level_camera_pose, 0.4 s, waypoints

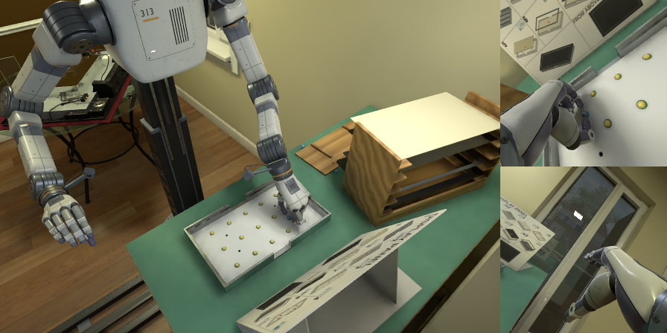R -399 591 418, 56 57 -60, 39 -82 -42, 96, tips 15 -12 123, 21 106 124, 4 106 125, -13 107 122, -28 104 102. L 84 755 586, 0 100 -1, -59 1 81, 13, tips 18 -27 106, 17 -65 108, 7 -44 64, -10 -42 57, -22 -41 52. Base. Camera 763, -3 68 74, 100 5 0
R400648355556557440539418458096t500500500i500500500m500500500r500500500l500500500 L521689397500600499441501581013t500500500i500500500m500500500r500500500l500500500 B500500500

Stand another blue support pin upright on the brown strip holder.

L520685398500600500441500581017t499502500i499496500m500501509r500502505l501502507
